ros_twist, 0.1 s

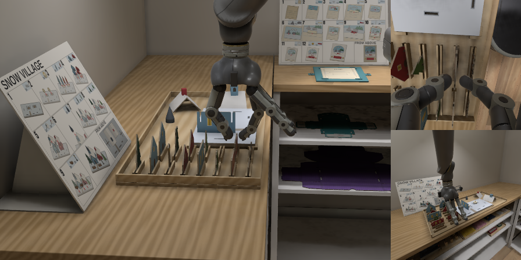R 532 156 79, 0 0 -100, -100 6 0, 12, tips 0 -19 176, 30 121 160, 0 16 178, -30 124 158. Base. Camera 524 1552 531, 7 -95 -31, -100 -7 -2

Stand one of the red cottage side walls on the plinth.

twist: {linear: {x: -0.008, y: 0.005, z: -0.051}, angular: {x: 0.00, y: 0.00, z: 0.00}}
gripper: {position: 0.002}
thumb: {thumb_x: 0.000, thumb_y: 0.034, thumb_z: -0.021}
index: {index_x: 0.000, index_y: 0.000, index_z: 0.000}
middle: {middle_x: 0.000, middle_y: -0.069, middle_z: -0.033}
ring: {ring_x: 0.000, ring_y: -0.016, ring_z: 0.015}
cmd_vel: {linear: {x: 0.000, y: 0.000}, angular: {z: 0.00}}
